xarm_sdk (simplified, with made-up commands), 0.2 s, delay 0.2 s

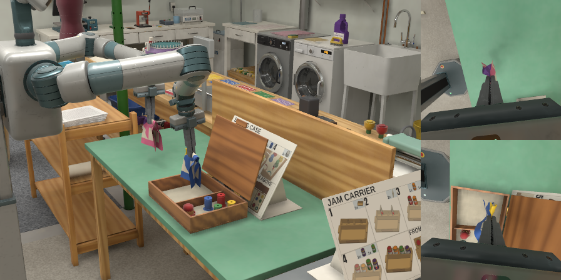R 598 -137 178, 11 0 -99, 99 0 11, 2. L 580 205 220, 1 1 -100, 100 0 1, 2. Base. Camera -287 -1818 913, 47 82 -34, 87 -50 0
right.set_servo_cartesian([597.8, -137.1, 177.9, 173.8, 0.0, 90.1])
right.set_gripper_position(15)
left.set_servo_cartesian([579.7, 205.5, 220.1, 179.6, -0.4, 89.9])
left.set_gripper_position(14)
base.move(0.0, 0.0, 0.0)

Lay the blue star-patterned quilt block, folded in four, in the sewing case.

right.set_servo_cartesian([620.7, -137.4, 110.8, 168.9, 0.2, 90.0])
right.set_gripper_position(26)
left.set_servo_cartesian([580.2, 206.0, 219.7, 179.7, -0.4, 89.9])
left.set_gripper_position(15)
base.move(0.0, 0.2, 0.0)
